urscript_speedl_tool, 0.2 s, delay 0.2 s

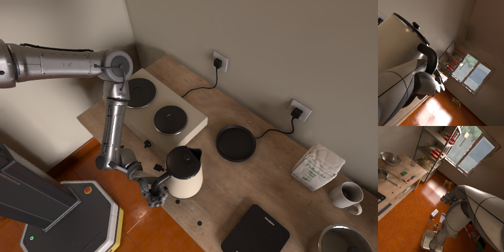R -223 308 -161, 0 100 0, 73 0 -69, 104, tips 9 -10 133, 25 112 135, 7 113 135, -11 113 131. L -130 826 181, 16 14 -98, -96 24 -12, 0, tips 24 -69 105, 25 -67 118, 6 -42 70, -10 -37 62. Camera 1790, -1 85 52, 100 1 0

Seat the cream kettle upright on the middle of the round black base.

speedl(in_tool([0.003, 0.002, 0.001, 0.00, 0.00, 0.00]), a=5) # right
rq_move(0) # right
set_thumb([0.000, 0.000, 0.000]) # right
set_index([0.000, 0.000, 0.000]) # right
set_middle([0.000, 0.000, 0.000]) # right
set_ring([0.000, 0.000, 0.000]) # right
speedl(in_tool([-0.052, -0.191, -0.035, 0.36, -0.13, -0.08]), a=5) # left
rq_move(255) # left
set_thumb([-0.005, 0.021, 0.015]) # left
set_index([0.000, 0.000, 0.005]) # left
set_middle([-0.004, -0.005, -0.002]) # left
set_ring([0.000, -0.011, 0.007]) # left
